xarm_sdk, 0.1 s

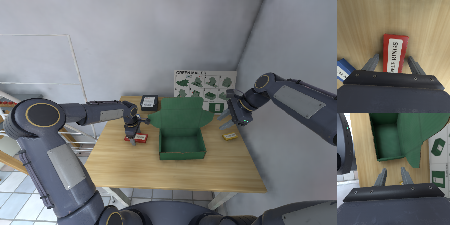R 432 -219 1021, 13 38 -92, 99 -1 14, 40. L 485 216 815, 0 0 -100, -100 10 0, 83. Base. Camera 55 3 1430, 73 3 -69, 4 -100 0
right.set_servo_cartesian([432.1, -218.5, 1021.3, 171.2, -22.0, 93.0])
right.set_gripper_position(308)
left.set_servo_cartesian([484.6, 216.4, 815.1, 179.9, 0.2, -95.6])
left.set_gripper_position(641)
base.move(0.0, 0.0, 0.0)

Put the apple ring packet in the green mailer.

right.set_servo_cartesian([432.2, -218.5, 1021.2, 171.2, -22.0, 93.0])
left.set_servo_cartesian([484.6, 216.3, 815.1, 179.9, 0.2, -95.6])
left.set_gripper_position(348)
base.move(0.1, 0.0, 0.0)
